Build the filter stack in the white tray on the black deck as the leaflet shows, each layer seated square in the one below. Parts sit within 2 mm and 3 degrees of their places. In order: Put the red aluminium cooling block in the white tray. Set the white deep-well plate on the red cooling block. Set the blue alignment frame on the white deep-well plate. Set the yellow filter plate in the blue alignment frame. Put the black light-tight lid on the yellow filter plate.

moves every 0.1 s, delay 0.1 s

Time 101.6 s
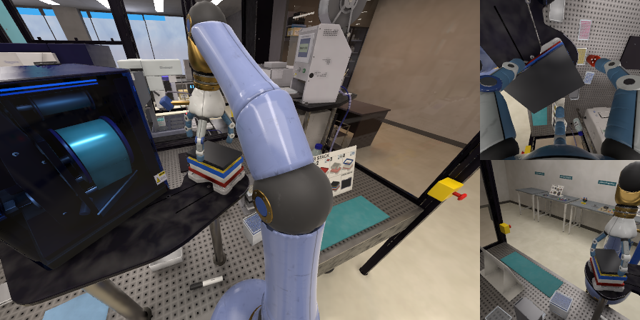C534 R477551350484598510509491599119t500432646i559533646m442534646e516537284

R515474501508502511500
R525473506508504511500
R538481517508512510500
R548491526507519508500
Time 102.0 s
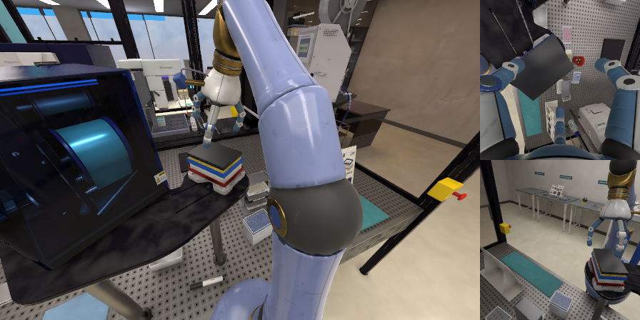C534 R487541353470592524520481596119t500432646i559533646m442534646e520536279

R553496530507523507500
R553499531508524506500
R552503527509528507500
R551506523510532508500
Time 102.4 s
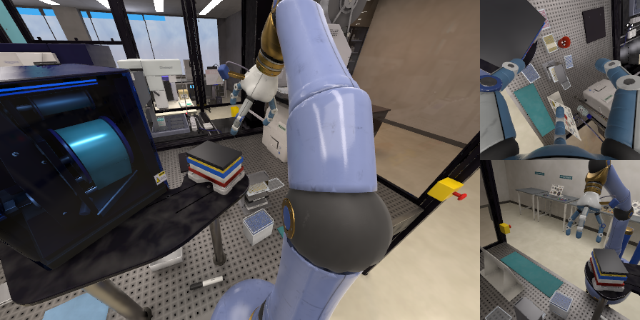C534 R512541368474584548560475576119t500432646i559533646m442534646e523536274

R548509517510534509500
R543512513510535509500
R539514510510535509500
R535514508511534508500
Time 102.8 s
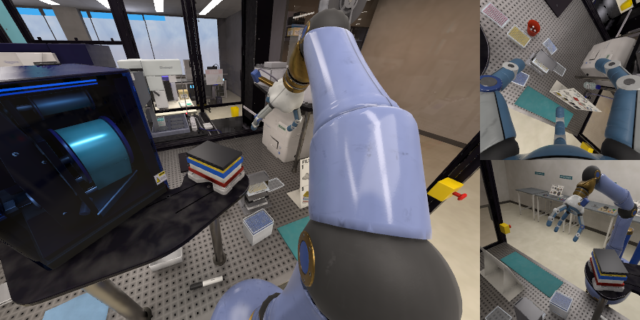C534 R529545373489574566589478539119t500432646i559533646m442534646e523536262

R530513507510531507500
R525511506508526506500
R519508504506520505500
R513506503504514504500
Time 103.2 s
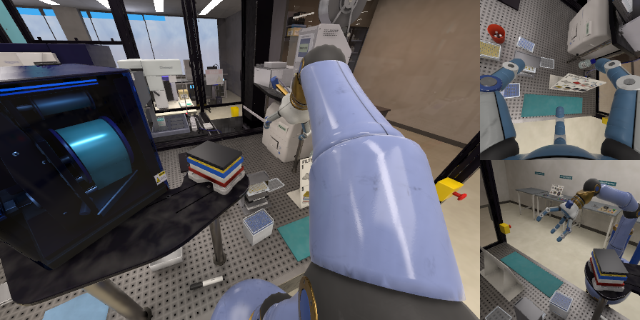C534 R541549376510566575599485499119t500432646i559533646m442534646e520537255

R506503502502508502500
hold
R500501500
hold
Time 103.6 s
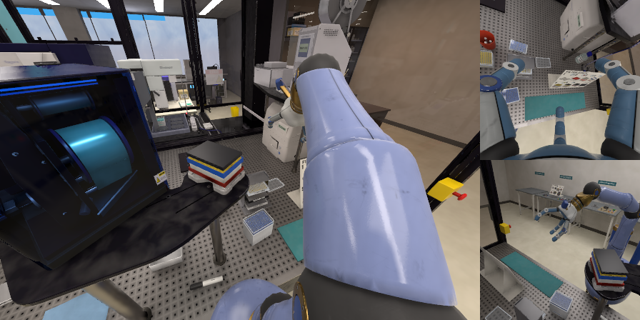C534 R543550377514565575599487492119t500432646i559533646m442534646e520537255

hold
hold
hold
hold
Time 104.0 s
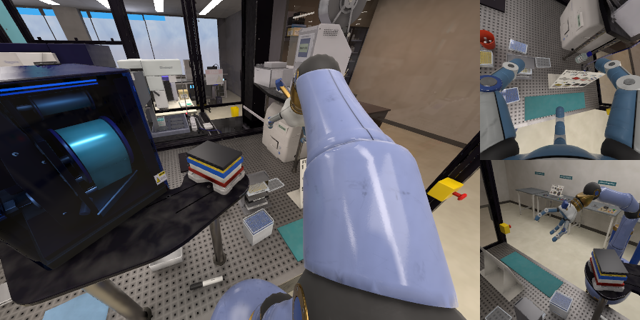C534 R543550377514565575599487492119t500432646i559533646m442534646e520537255

hold
hold
hold
hold
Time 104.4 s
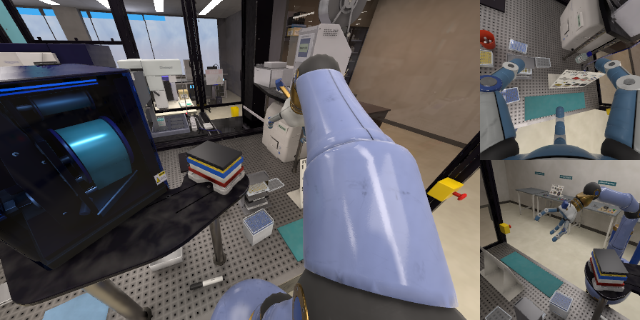C534 R543550377514565575599487492119t500432646i559533646m442534646e520537255

done
